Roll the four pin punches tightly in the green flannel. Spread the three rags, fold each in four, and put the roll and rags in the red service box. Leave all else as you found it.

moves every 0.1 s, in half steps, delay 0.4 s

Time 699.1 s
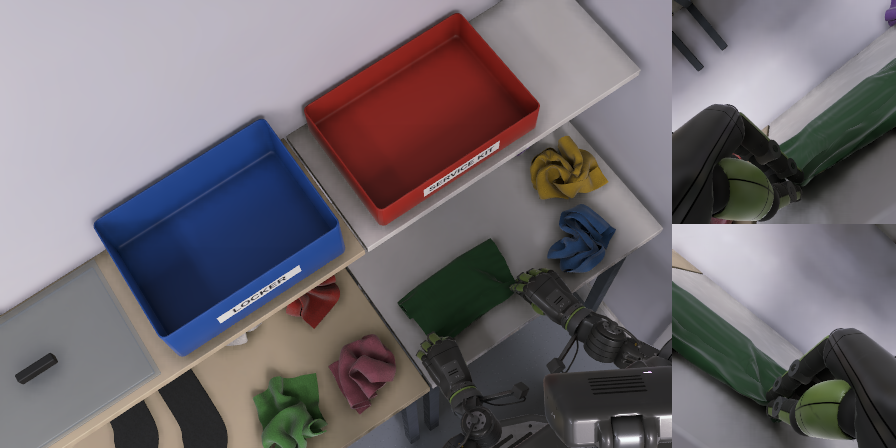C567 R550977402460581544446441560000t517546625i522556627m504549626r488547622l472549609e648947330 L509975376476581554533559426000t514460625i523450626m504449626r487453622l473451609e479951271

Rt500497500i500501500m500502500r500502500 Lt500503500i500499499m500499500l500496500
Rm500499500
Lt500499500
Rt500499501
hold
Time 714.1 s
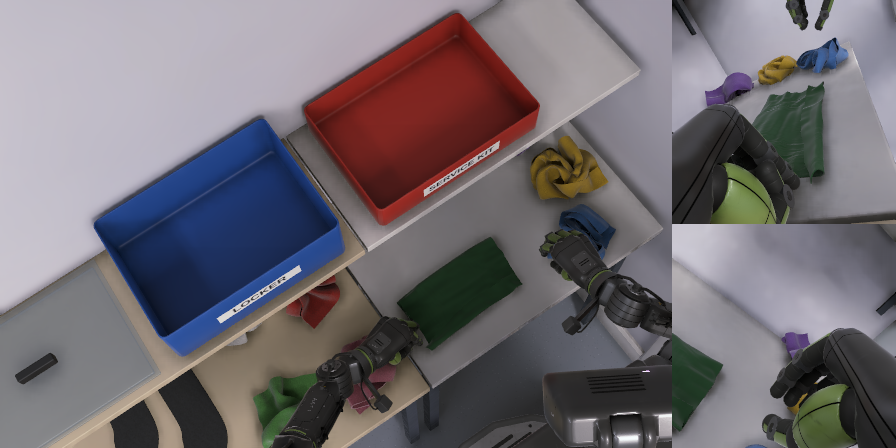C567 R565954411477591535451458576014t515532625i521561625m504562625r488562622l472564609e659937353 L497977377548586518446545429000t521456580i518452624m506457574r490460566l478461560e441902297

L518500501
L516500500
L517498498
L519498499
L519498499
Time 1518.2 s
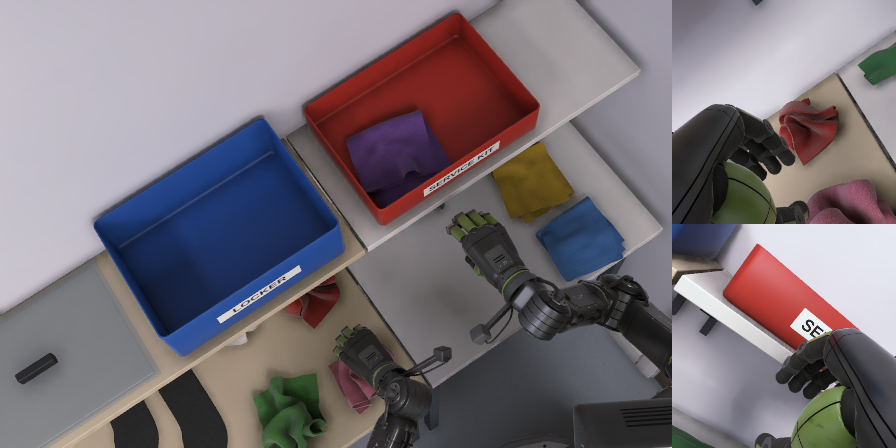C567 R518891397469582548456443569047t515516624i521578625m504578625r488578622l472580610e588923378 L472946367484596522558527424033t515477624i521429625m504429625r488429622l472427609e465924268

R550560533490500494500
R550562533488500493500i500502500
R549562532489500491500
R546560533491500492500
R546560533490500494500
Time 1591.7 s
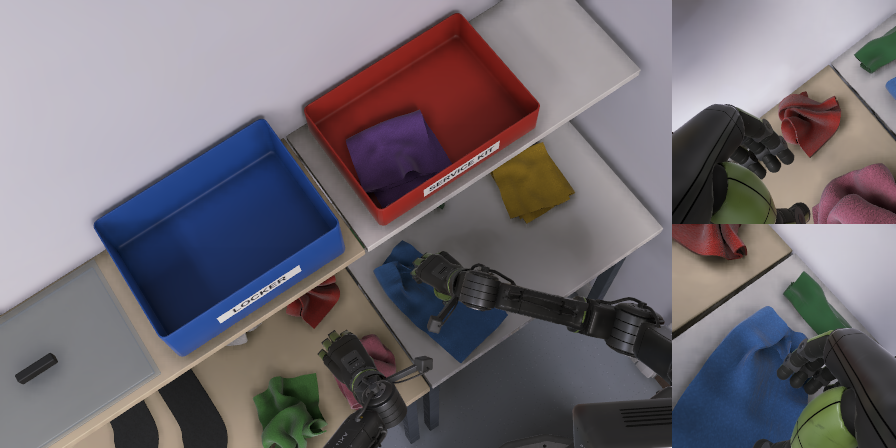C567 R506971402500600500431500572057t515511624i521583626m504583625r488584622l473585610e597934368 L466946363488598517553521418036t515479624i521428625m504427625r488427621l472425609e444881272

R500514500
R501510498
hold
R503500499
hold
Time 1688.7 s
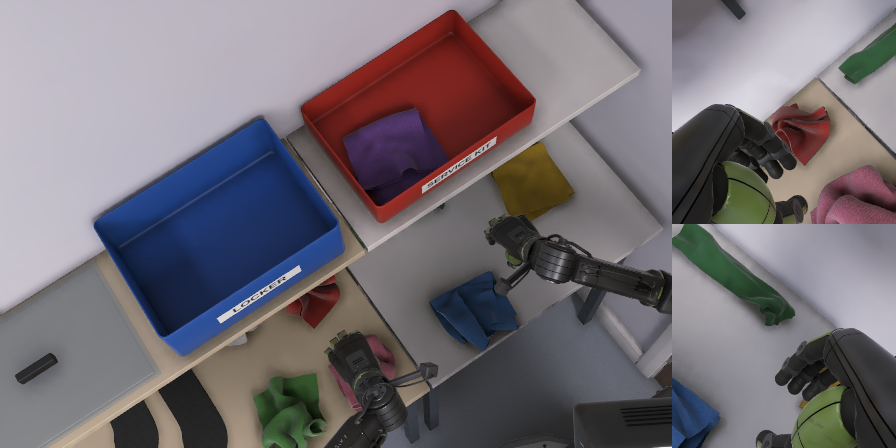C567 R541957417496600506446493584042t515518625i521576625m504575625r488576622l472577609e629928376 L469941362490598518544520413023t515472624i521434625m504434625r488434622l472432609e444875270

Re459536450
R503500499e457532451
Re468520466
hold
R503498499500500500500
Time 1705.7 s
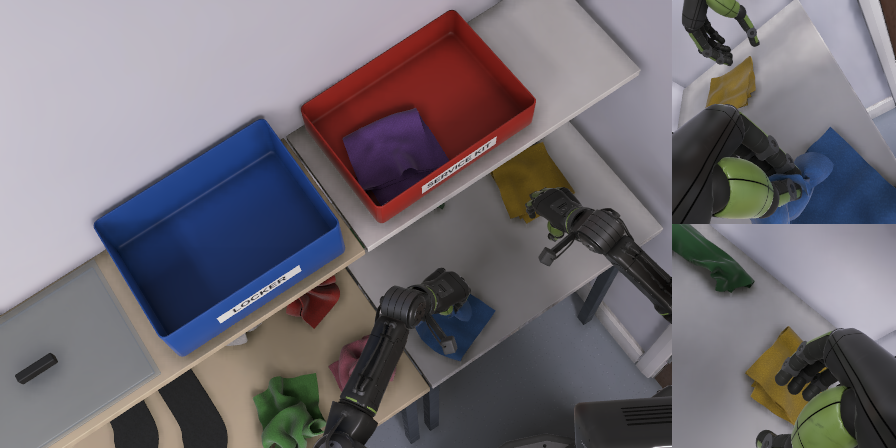C567 R562956430496600506447493584042t515518625i521576625m504575625r488576622l472577609e632937363 L513953389500600500423500436000t515459625i521446626m504449626r487453621l472451609e464903306

L471496523502492501500e504488514
L473502524500490500500
L476508523500490500500
L476514523502490501500
L476518523503488499500
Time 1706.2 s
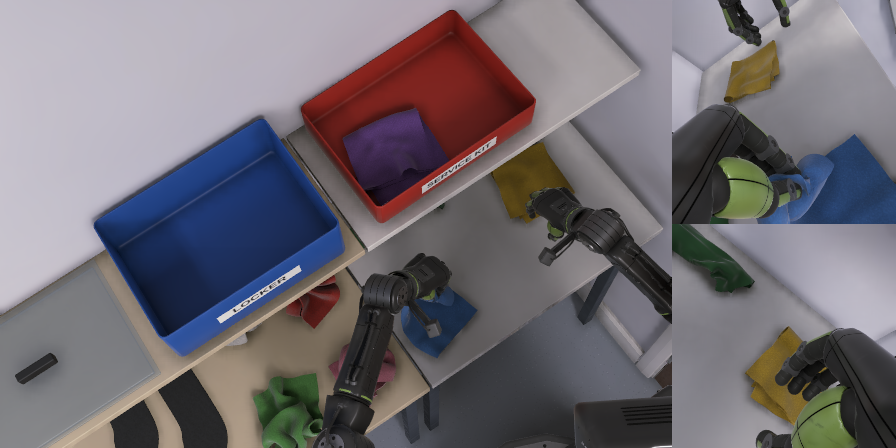C567 R562956430496600506447493584042t515518625i521576625m504575625r488576622l472577609e632937363 L506951395501600500427500431000t515459625i521446626m504449626r487453621l472451609e465902309

L477522521501488498500
L479522521500488500500
L479522521502490501500
L482526520503490499500
L483528518503490499500
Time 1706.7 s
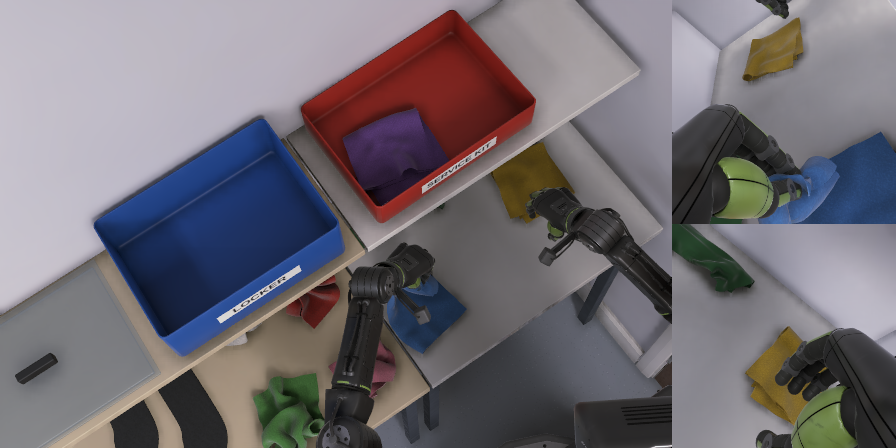C567 R562956430496600506447493584042t515518625i521576625m504575625r488576622l472577609e632937363 L498954403501600501435501424000t515459625i521446626m504449626r487453621l472451609e467901312

L488530514502492501500
L489534512502494501500
L491534511503494499500
L492534509503494499500
L493528508501496498500
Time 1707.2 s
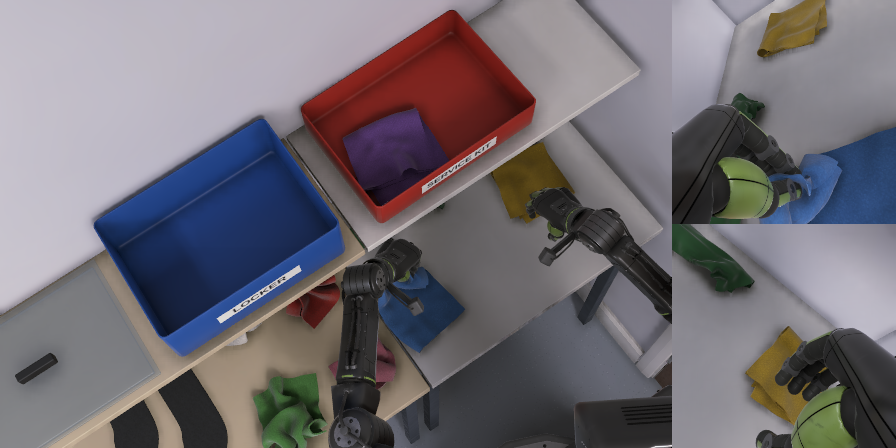C567 R562956430496600506447493584042t515518625i521576625m504575625r488576622l472577609e632937363 L492962410502600502443502418000t515459625i521446626m504449626r487453621l472451609e473904316

L495518504501496498500
L497508501
hold
hold
hold
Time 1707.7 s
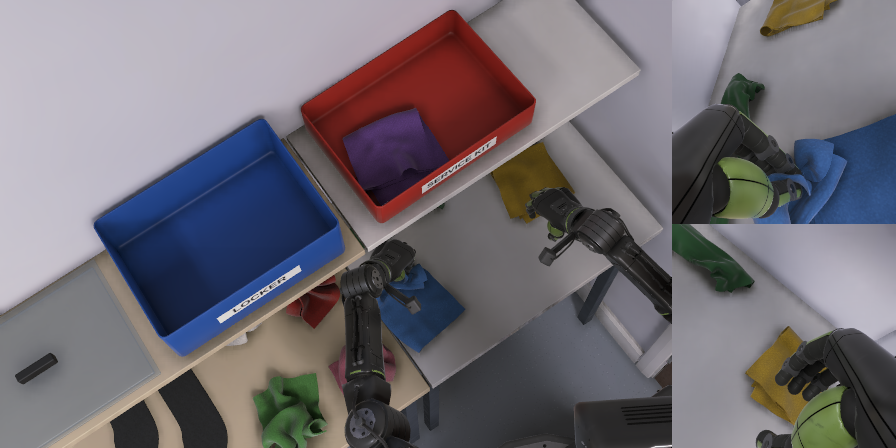C567 R562956430496600506447493584042t515518625i521576625m504575625r488576622l472577609e632937363 L490971413502600503447503415000t515459625i521446626m504449626r487453621l472451609e480907320

Lt503471487i499517493m500507496r500498501l500498500
L498496499t501490495i500503498m500496499r500491501l498489501
Lt500512499i501485500m500483499r499480501l499477501
L500494500t500521499i500482500m501477501r500479500l500479500
L497492501499500502500t500524500i500481499m501481500
L497492501t500514500i500491499m500491500r501491499l502493499
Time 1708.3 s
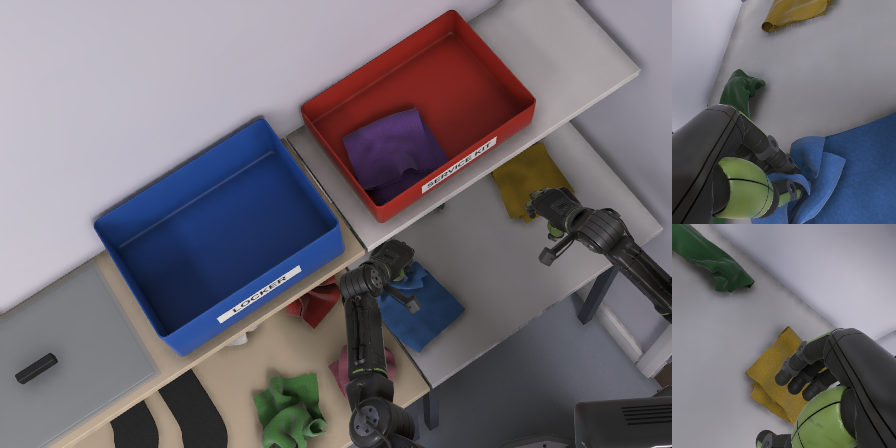C567 R562956430496600506447493584042t515518625i521576625m504575625r488576622l472577609e632937363 L489973414502600503448504415000t515459625i521446626m503449626r487452622l472450609e481907321

L499494502t500504500i500498499m500499499l501496499
L500494500502502501500
L498494499
L497494498
hold
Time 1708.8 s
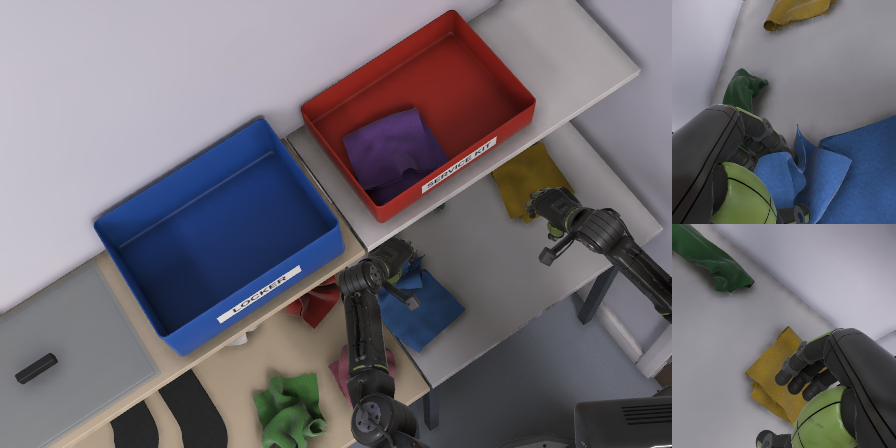C567 R562956430496600506447493584042t515518625i521576625m504575625r488576622l472577609e632937363 L489972415502600502448503415039t515480624i521426625m504426626r488429622l472426610e482906322

hold
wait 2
L497486501500494500500
L493474505500488500500
L487462499500482500500
L484458488503476499500e450488470
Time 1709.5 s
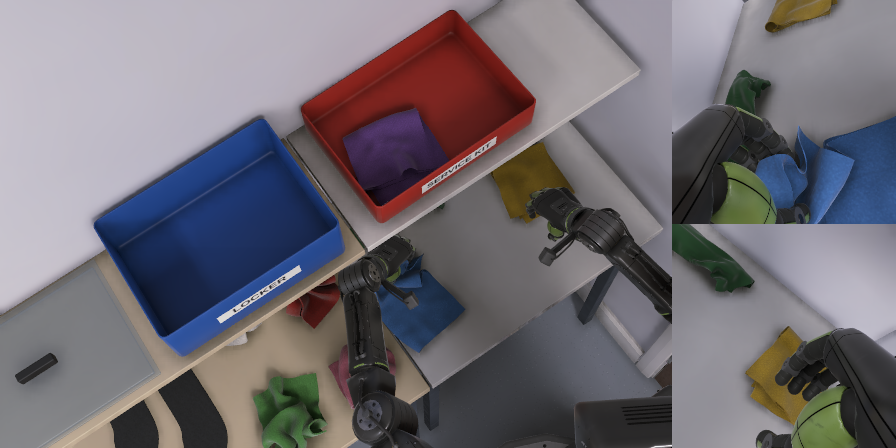C567 R562956430496600506447493584042t515518625i521576625m504575625r488576622l472577609e632937363 L488971416501600503447503415037t515479624i521427625m504427625r488427621l472425609e482905323

L480460478503472499500
L484464468503472499500
L486468460504472497500
L485474453504472497500
L484482450501472498500
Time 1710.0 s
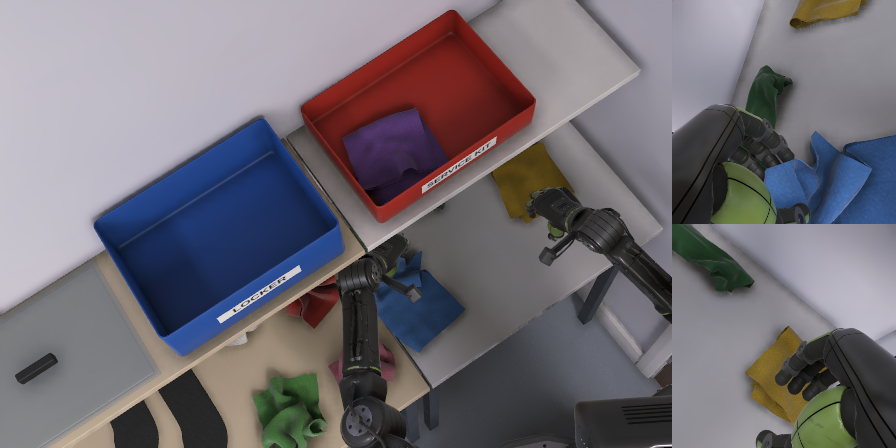C567 R562956430496600506447493584042t515518625i521576625m504575625r488576622l472577609e632937363 L486964416501600504459504409037t515479624i521427625m504427625r488427621l472425609e475903319

L483484449501474498500
L481488444500474500500
L481490444500476500500
L481492444500476500500
L481492444500478500500
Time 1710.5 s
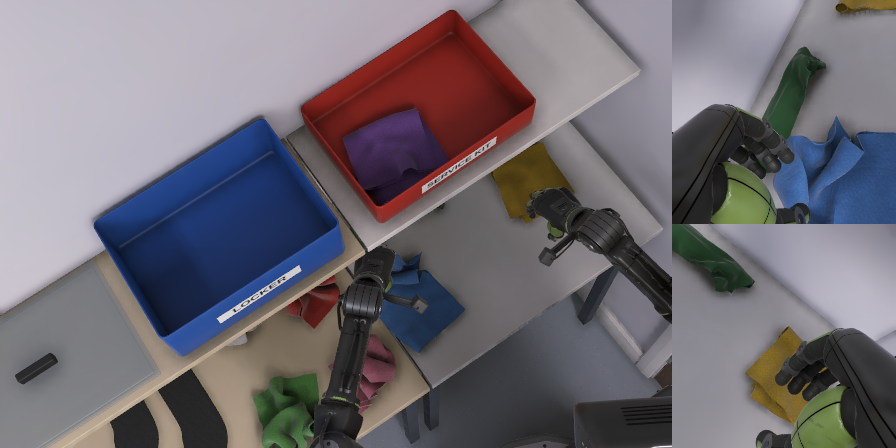C567 R562956430496600506447493584042t515518625i521576625m504575625r488576622l472577609e632937363 L482957407501600507482507402037t515479624i521427625m504427625r488427621l472425609e461901304

L485496453498482499500
L489496466498488499500e490496476
L495498484500494500500e494494490
hold
L501498498
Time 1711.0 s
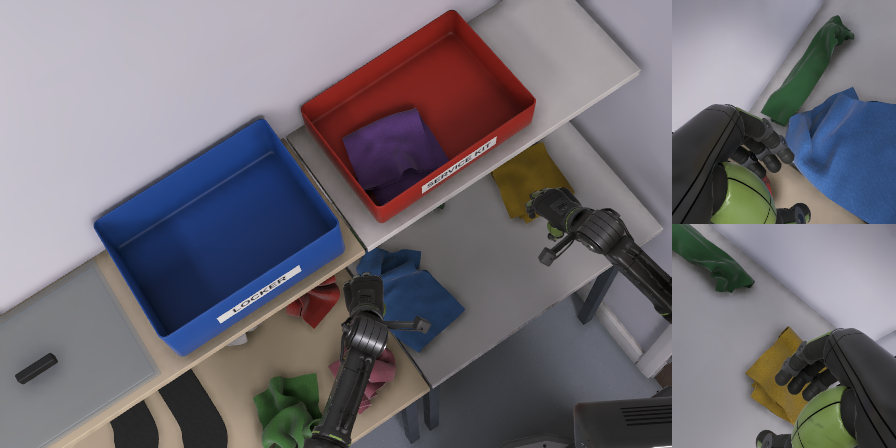C567 R562956430496600506447493584042t515518625i521576625m504575625r488576622l472577609e632937363 L476955390499600507507507401037t515479624i521427625m504427625r488427621l472425609e455902289

hold
R499498497t500506500i500495500m500495500r500495500l501495500 Lt500494500i500505500m500505500r500504500l500505500
R486498497500498500500 L505500496
R471500495499496502500t500506500m500495500r500495500l500495500 L510502494500498500500i500505500m500505500r500504500l500505500
R455504495499496502500t500505500i500495500m500495500r500495500l500495500 L516506493t500496500i500505500m500505500r500504500l500505500
R442506493499494502500t500505500m500495500r500495500l500495500 L518508492503498499500t500496500i500505500m500505500r500504500l500505500
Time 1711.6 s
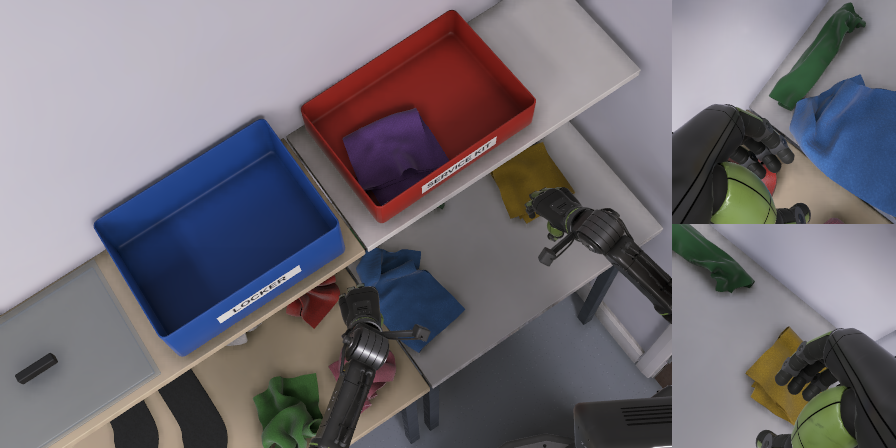C567 R562956430496600506447493584042t515518625i521576625m504575625r488576622l472577609e632937363 L475955386499600507513507401037t515479624i521427625m504427625r488427621l472425609e453902286

R436504492496492503500t500505500i500495500m500495500r500495500l500495500 L519508490t500496500i500505500m500505500r500504500l500505500
R436504492496492503500t500505500i500495500m500495500r500495500l500495500 L521508491502498501500t500496500i500505500m500505500r500504500l500505500
R436504492498494503500t500505500i500495500m500495500r500495500l500495500 L521508491502496501500t500496500i500505500m500505500r500504500l500505500
R435506493498494503500t500505500i500495500m500495500r500495500l500495500 L521510491t500496500i500505500m500505500r500504500l500505500
R435506493498492503500t500505500i500495500m500495500r500495500l500495500 L521508491502498501500t500496500i500505500m500505500r500504500l500505500
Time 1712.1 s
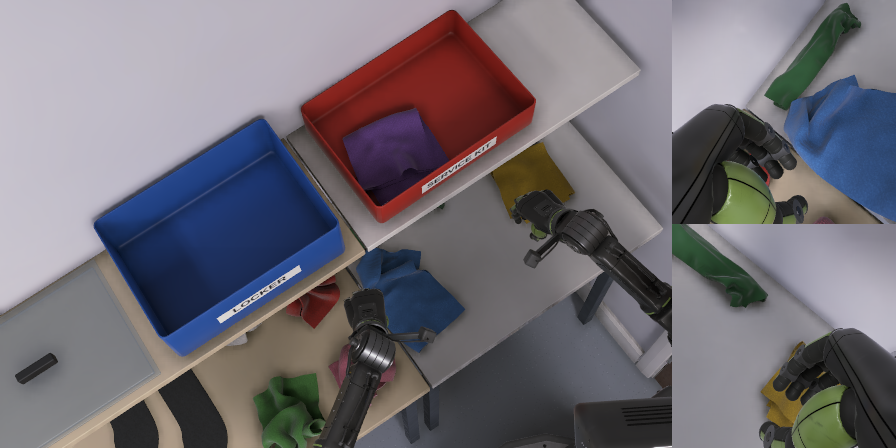C567 R552957429495600505444493582026t515527625i521568625m504568625r488568622l473569609e625938364 L478956385499600508514508401022t515472624i521435625m504435625r488433621l472433609e454903285

R436504492499492502500t500505500i501495500m500495500r500495500l500495500 L521508491502498501500t500496500i500505500m500505500r500504500l501505500
R438506493499494502500t500505500i501495500m500495500r500495500l500495500 L524510490502498501500t500496500i500505500m500505500r500504500l501505500
R437508494498494503500t500505500i500495500m500495500r500495500l500495500 L525512491502498501500t500496500i500506500m500506500r500504500l500505500
R437512494498494503500t500506500i500495500m500495500r500495500l500495500e464482519 L525516491500498500500t499496500r500504500l500504500
R437514497498494503500i500495500m500495500r500495500l500496500e475474532 L527520492500498500500t499496500r500504500
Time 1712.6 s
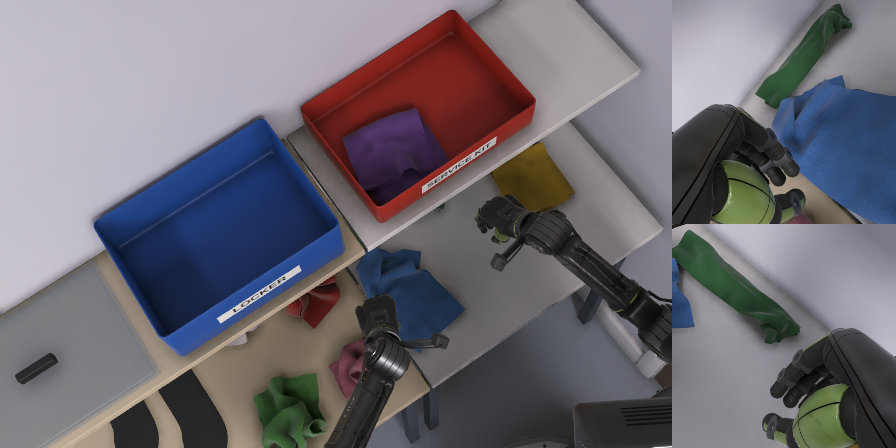C567 R534959427492600501438495578012t515534625i520561625m504560625r488560622l472562609e612937367 L483959383498600509517509402009t515466624i521442625m504442626r488439621l472440609e455907285

R440516501499496502500t500505498i500498499m500499499e475468536 L529520493500496500500r500505500
R441518499499496502500t501514495i499493497m500497498e469468531 L530522492t501492497i499505498m500502499
R439518498498494503500t502524489i499487494m500494497e458474518 L528520491500498500500t502485494i499509496m500504498
R442516497498494503500t501516494i499491497m500496499e450480504 L527520492500498500500t502483493i499510496m500504498
R451512498t501505498i499495499m500499500e454482500 L524516495t501490497i500507498m500502499
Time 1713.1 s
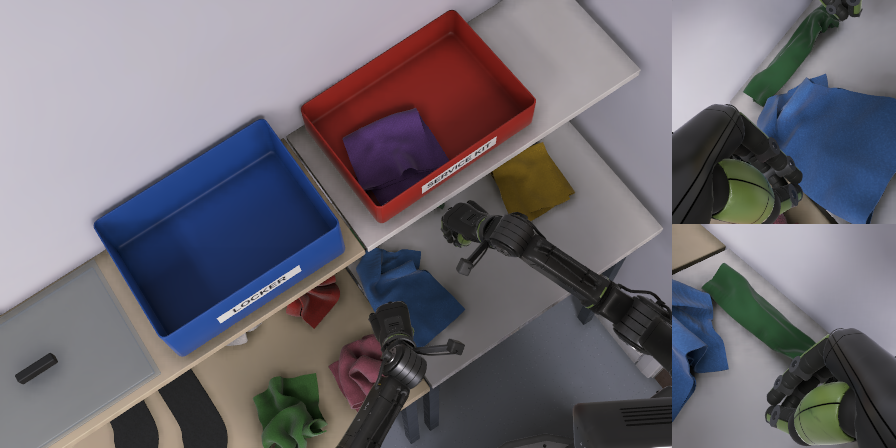C567 R518962426491600499434495575000t515541625i521554626m504553626r488553622l472555609e601933371 L489963381498599510518510402000t515461625i521449626m504449626r488445621l472447609e458911285

R467508498501498503500t500500499i499498499m501500500 L516510495t501498500i500503499m500500499
R485504498t500501499i500497499 L509506496500498500500t501499500i500503499
R497500498 Lt501499499i500502499
R503496499500500500500 Lm500501500
Rt500503499
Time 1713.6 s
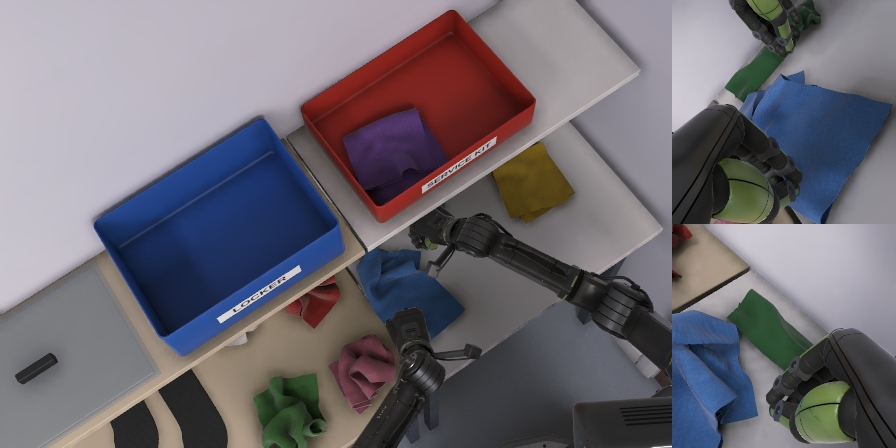C567 R500968426490599496431495572000t515546623i521554626m504551625r488551622l472553609e590926375 L497969379498599510521510403000t514457623i521449626m504451625r488449621l473447609e462916285

hold
Lt500497499i499502499
hold
R502498501 L502498501
hold
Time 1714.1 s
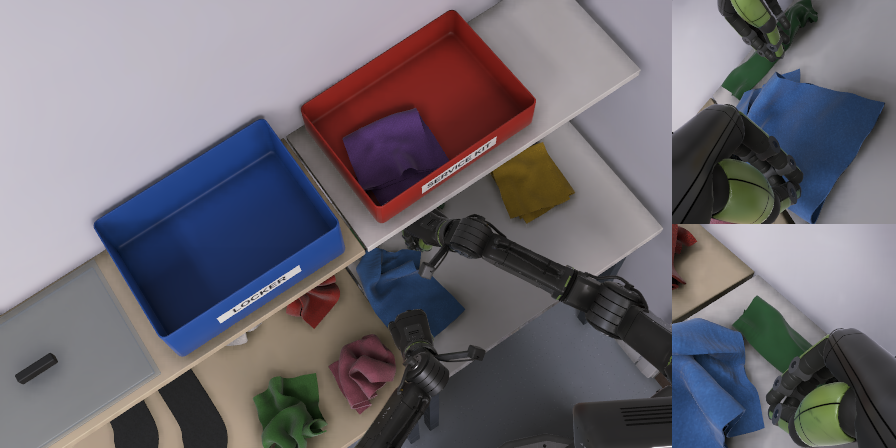C567 R498969426489599496430495571000t515544623i522553626m504551625r488551622l472553609e588926375 L498970379498600510522510403000t515459624i522449626m504451625r488449621l473447609e462917285

Lt501497499i499503499
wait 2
R502502497501500498500 L503500499
R500510496505500496500t501504500i499497499 L503506499
R497518496506500494500 L505512498498500499500
R497522496508500493500 L505514498497500501500
R497522498509502491500 L504516500497500501500
R496522495508502491500t500503498i500497499 L503516499
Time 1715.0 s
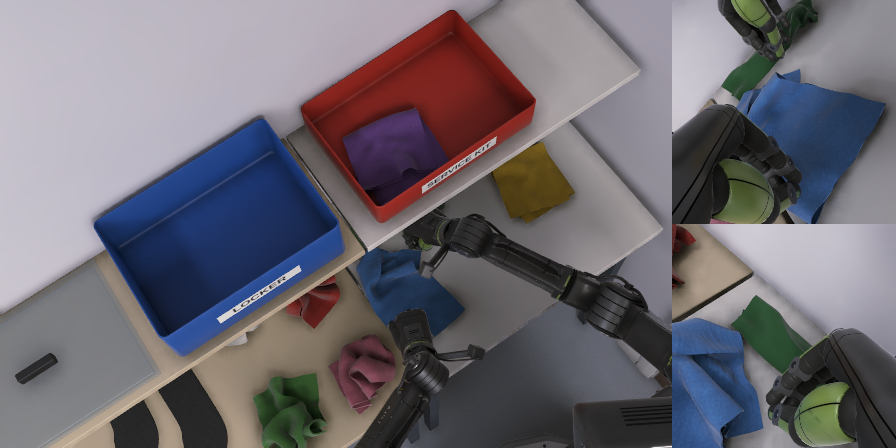C567 R498969426489599497430495571000t515544623i522553626m504551625r488551622l472553609e588925375 L498971379498599510522510403000t514459624i521449625m504451625r488449621l473447609e463917286

R497518496507500492500 L504512497498500499500i500503499
R499512497505500496500 L503508499i500505499m500502500r500504500l500502500
R501504498503500499500 Lt502487495i499511496m501505498l500504500
Lt503476490i499516494m501507497
Lt504472487i498518492m501508496
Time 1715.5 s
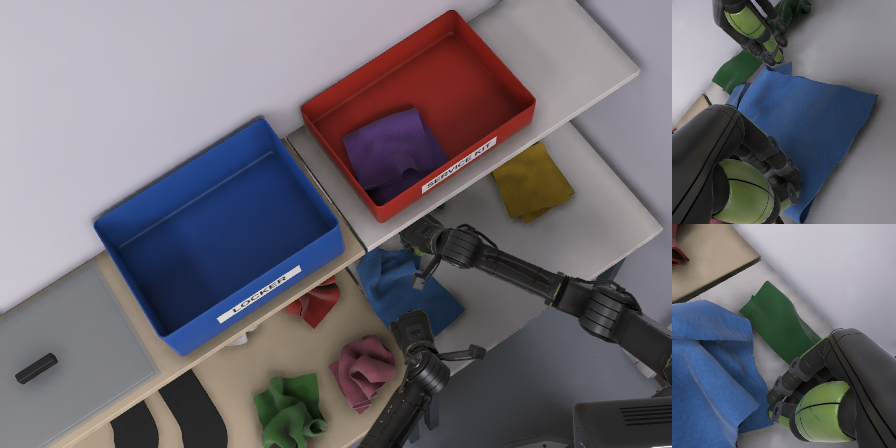C567 R497975426496600503430495572000t515544624i521554626m504551625r488551622l472553609e584926373 L498975380498600508522508403000t514459624i521449625m504451625r488449621l473447609e464919286

hold
hold
hold
R501498498
R501500498 L503500499
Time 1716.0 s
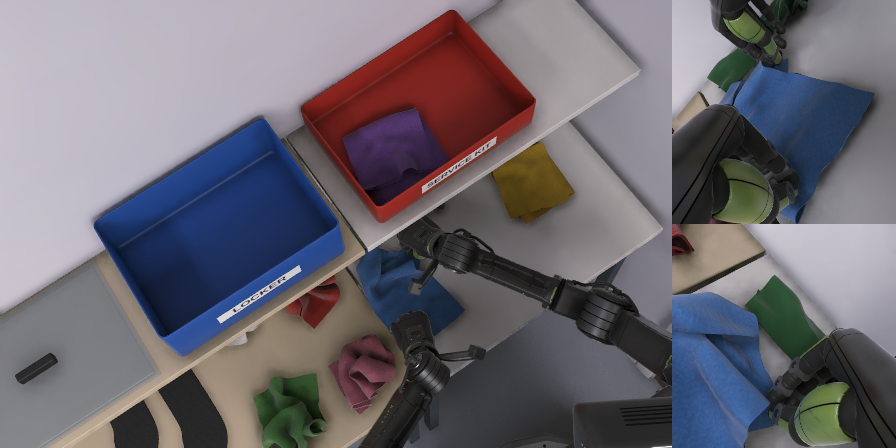C567 R496977425499600506430495571000t515544624i521554626m504551625r488551622l472553609e584926372 L499976380499600507522507403000t513457623i518449626m504452625r488453621l472451609e465920287

hold
R503500499 L501500498
R503500499 L501500498
R503500499
R501500498
R501500498t501506499i499496499r500496500l500496500 L503500499
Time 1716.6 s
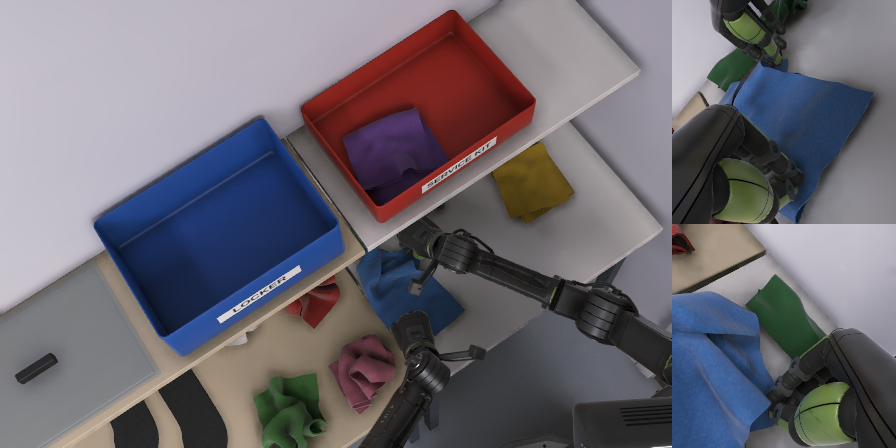C567 R496978425499600506430495571000t515544624i521554626m504551625r488551622l472553609e583926372 L499977380498600507522507403000t514456623i522451625m505452625r488453621l472451609e465920287

R503500499t502517493i499490496m500496498
R503502499t504528487i498484493m500493497 L501500498
Rt504529485i498483492m500492496
hold
Rt506526486i502482492m501493496
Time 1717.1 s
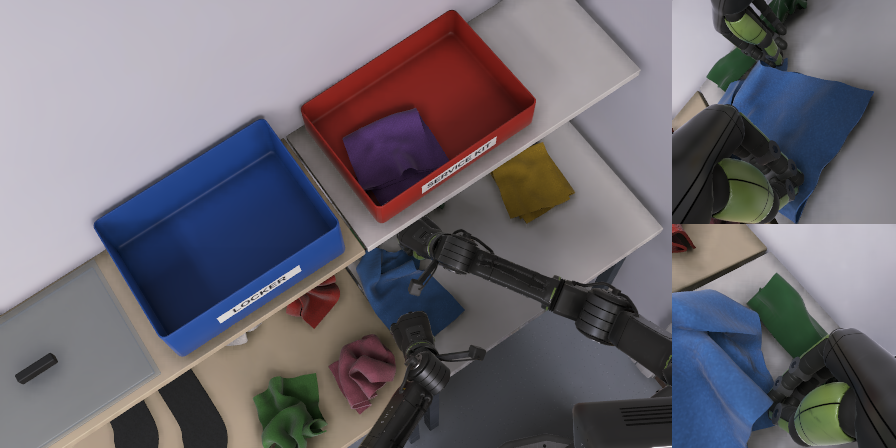C567 R496979425499600506430495571000t515544624i521554626m504551625r488550622l472553609e583926372 L499977380498600507522507403000t514456623i522451625m505452625r488453621l472451609e465920287

Rt506526486
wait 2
L504500497
R504502500 L506500497
R507502504500502500500 L513500493
R509500508 L519500490
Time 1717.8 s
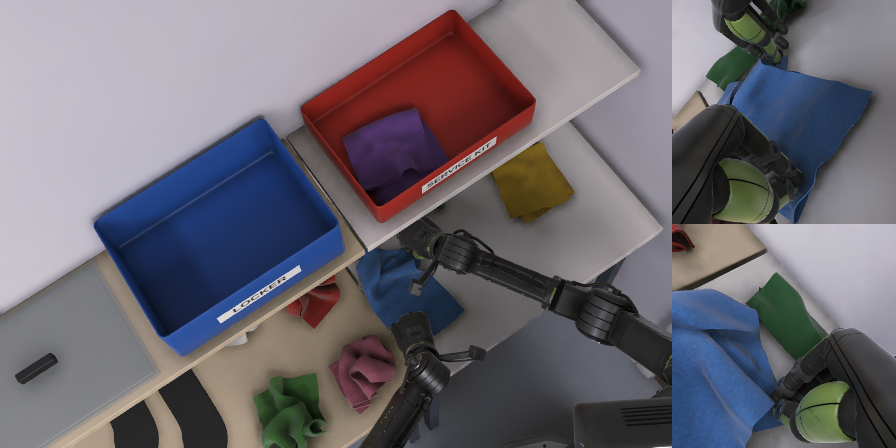C567 R496979426498600506430494571000t513548623i519554626m504551625r488547622l472549609e583926372 L499977379498600507522507403000t514456623i522451625m505452625r488453621l472451609e465920286

R511500509 L522502489
R511502509501502498500 L522502489
R511502509 L523502488497502501500
R511502509498502499500 L521502487
R512502511498504499500 L520502488
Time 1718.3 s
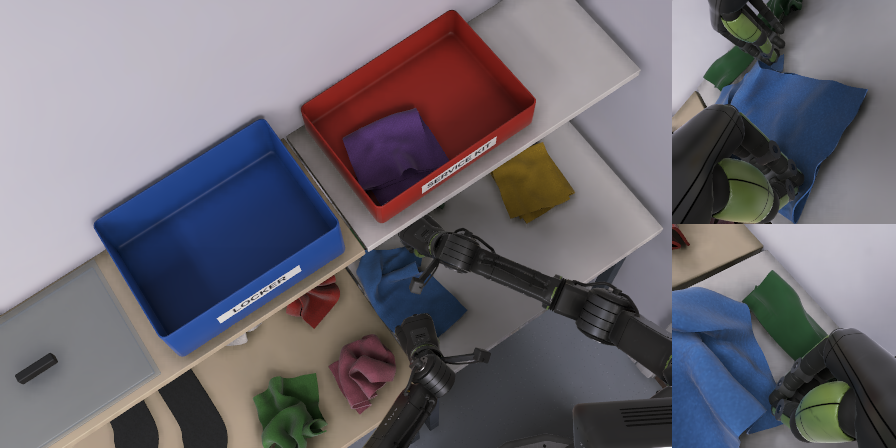C567 R497979427498600506431494572000t513548623i519554626m504551625r488547622l472549609e584926373 L501977378498600507522508403000t514456623i522451625m505452625r488453621l472451609e466921286

R512502511 L522502489
R513502510500502500500 L522502489
R514500512500502500500 L524502490
R515500513500504500500 L524502490
R515500515 L524502490
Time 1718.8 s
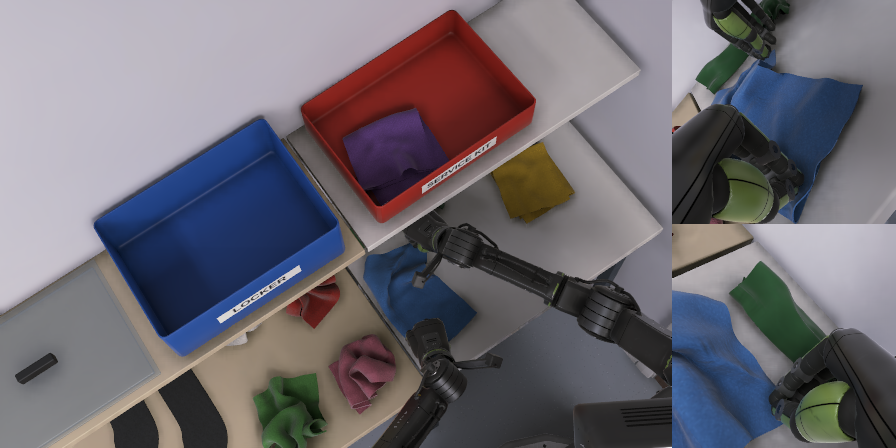C567 R499979430499600506432495573000t513548623i519554626m504551625r488547622l472549609e584925373 L507977375498600507521507402000t514456623i522451625m505452625r488453621l472451609e467923286

R516500516500502500500 L521502491
R515500518500502500500 L521502491
R515500515500504500500 L523502492
R512500511 L517502494
R509500508 L512502495
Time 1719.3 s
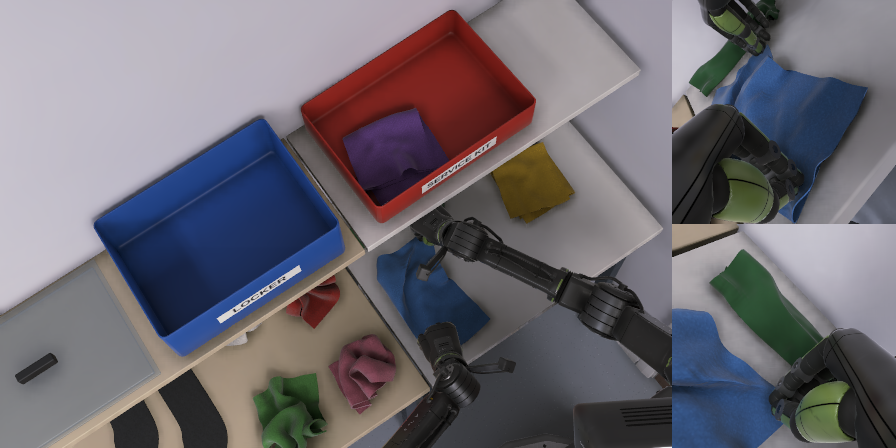C567 R503979433499600506434495575000t513548623i519554626m504551625r488547622l472549609e585925375 L512977373498600507521507402000t514456623i522451625m505452625r488453621l472451609e469925286

hold
hold
hold
R502494501 L501498498
R502488501499500502500 L498492499
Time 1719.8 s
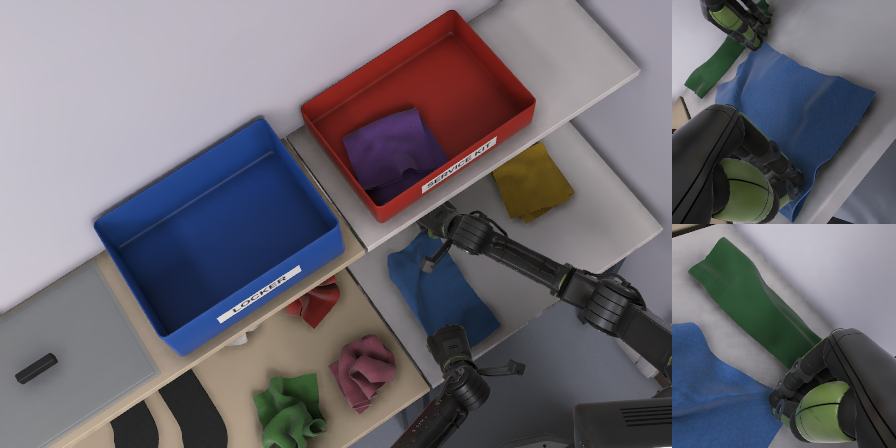C567 R505979437499600506435495576000t513548623i519554626m504551625r488547622l472549609e587924376 L516977372498600507521507402000t514456623i522451625m505452625r488453621l472451609e471926287

R502478501498500503500 L497482501
R501472498496500503500 L497476501501498498500
R502474497 L496478500
R501482498499500502500 L497484501
R501490498t505522488i501484493m500494497r500504500l500504500 L500490500
Rt503513493i502489496m500497498 Lt503487495i498507497m500502498r500496500l500496500
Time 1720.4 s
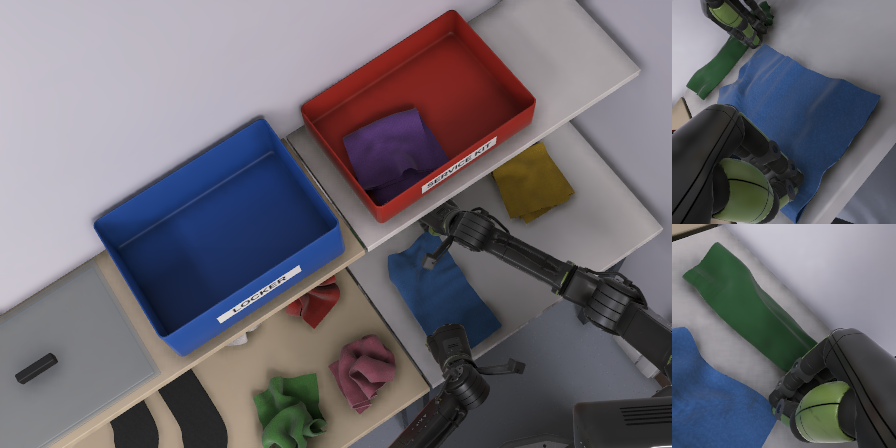C567 R505977437498600505435495576000t513548623i519554626m504551625r488547622l472549609e587924377 L516976372498600506521506402000t514456623i522451625m505452625r488453621l472451609e471926287

R501498498t502504497i501494498m500499499l500503500
Rt501497500i500498499m500501500 Lt502489496i498507497
Ri499499500m500501501 Lt502487494m500503498
Rt500499500i500499500 Lt501495498i499505498m500501499
R502496497r500501500 L498498499t500500499i500502499m499499500l500499500
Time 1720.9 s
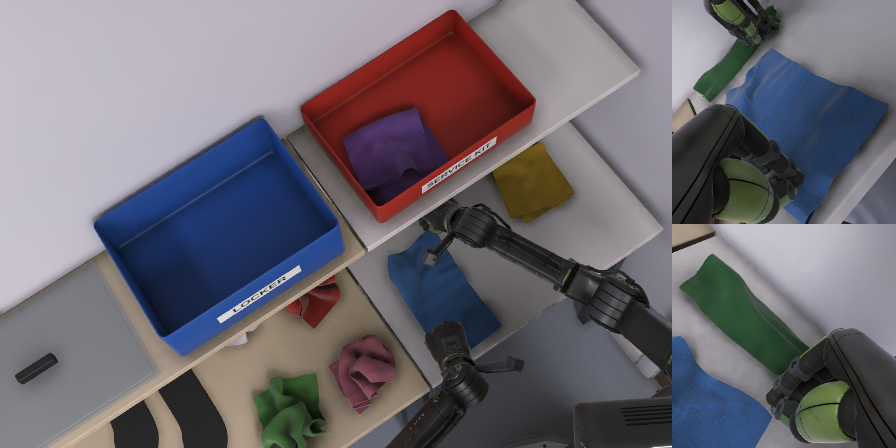C567 R505973437497600504435495576000t514549622i522554626m503551625r488549622l473552609e588924377 L516973372499600507522507403000t514456623i522451625m505452625r488452621l472451609e470925287

R508492493498500503500t500491501i500507501m499508501r499509501l498508502 L493494501501498498500t500509501i501493501m499491502r499491502l498492502
R518488489495498504500t500475503i501519502m499519502r499522502l498518502 L486488504501498494500t500525502i501478502m499477502r499480502l498479503
R529480484494498506500t500465502i500527501m500530501r500532500l499526501 L478482506502496492500t500534501i502468501m500468501r500470500l499472501
R536474481492498507500t500471500i500526499m501522499l501525499 L467478509503494490500t500529500i499475499m501477499r501478499l501475498
R535474478491498509500i499516498m501515498 L466478511502494488500t500516499i499484498m501484498
R534478476491498509500i499507498m501507499r500506499l502510498 L467480514502496488500r500492499l502492498
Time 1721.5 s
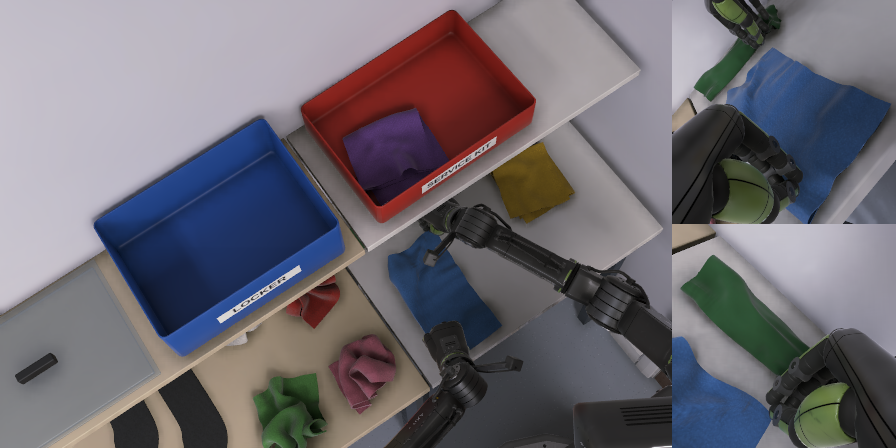C567 R506973437496600503436495576000t514543623i522555626m503553626r488553622l472554610e589924377 L515972373499600507522507403000t514458623i522448626m503448625r488447622l472445610e470925287

R530484471491498509500 L469484519501494489500i499497499
R524488470493498508500t501500501i500500499 L474488527500492491500t501500500i499500499m500499500e491486511
R520496465494498506500 L479494534501494494500e498488520
R517500461495498504500t501501500 L481496538503494495500e503494523
R515502460495500504500t500501500 L482498540501492494500
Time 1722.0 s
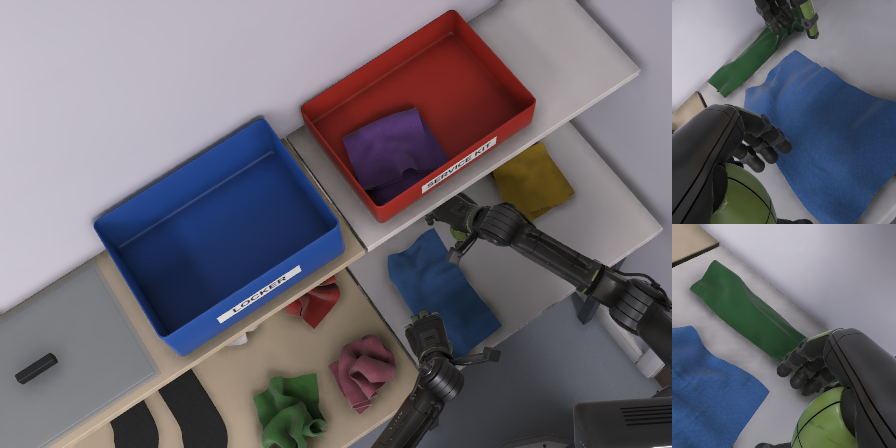C567 R513968432490599497435496575061t514508624i522586626m503582625r488584622l472585610e601929377 L508968375508599508527506404061t514492624i522416626m504416626r488419622l471415610e465921284

R515502460495500504500 L482498540501492494500
R514502459495500504500 L482498540501492494500
R513502461495500504500 L483500539501492494500
R511502467 L484498532502494497500
R508500477498500503500 L490498522502496497500
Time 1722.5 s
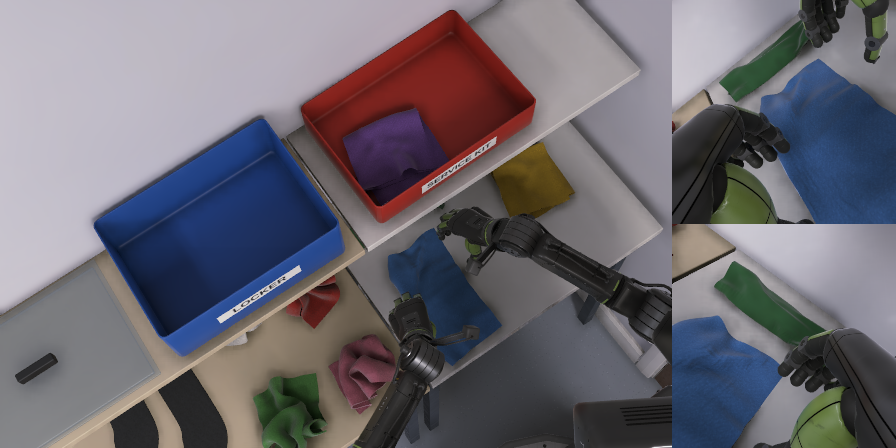C567 R519966422484598491434496575062t515508624i521586625m504585626r487586622l473588609e609933372 L501966385516598510534504406063t515492624i521415625m504414625r487414622l473412609e465919289

R505500487 L496498511
hold
hold
hold
hold
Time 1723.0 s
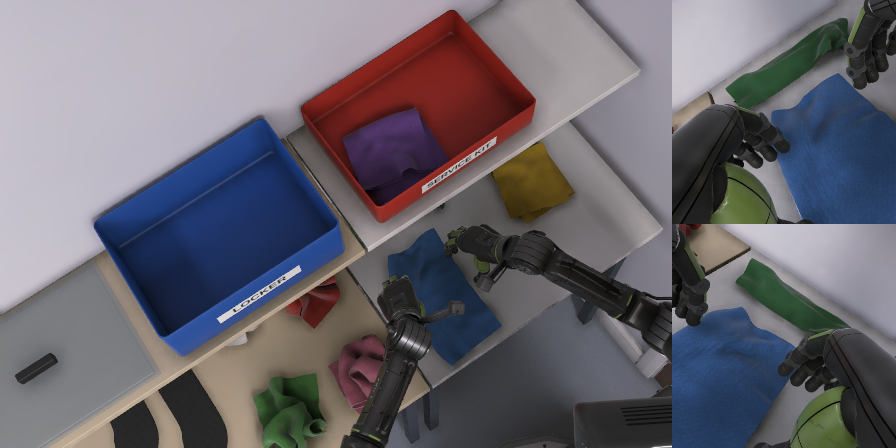C567 R522967413480597487434496575062t515508625i521586625m504585626r487586622l473588609e615937367 L496966395520597512539503408063t515492624i521415625m504414625r487414622l473412609e468919295

hold
R499498497 L499500497
hold
R499498497
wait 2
R499502497 L502502497
R496508495 L504506497
